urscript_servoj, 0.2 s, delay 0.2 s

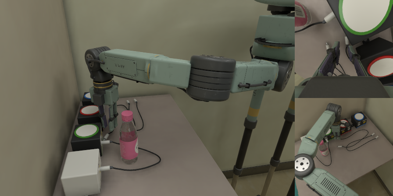R joints -30 101 93 88 78 89 69, 767 -132 59, -3 3 -100, 81 -59 -4, 24. Torso joints 589. Base. Camera 792 509 464, -24 -87 -43, -96 27 -1
servoj([-0.5224, 1.7659, 1.6258, 1.5321, 1.3658, 1.5611, 1.2006])
rq_move(203)
set_torso([0.589])
set_base([0.000, 0.000, 0.0000])

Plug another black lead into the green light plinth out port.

servoj([-0.5269, 1.7513, 1.6376, 1.5372, 1.3901, 1.5123, 1.0964])
set_base([0.000, 0.000, -0.0001])
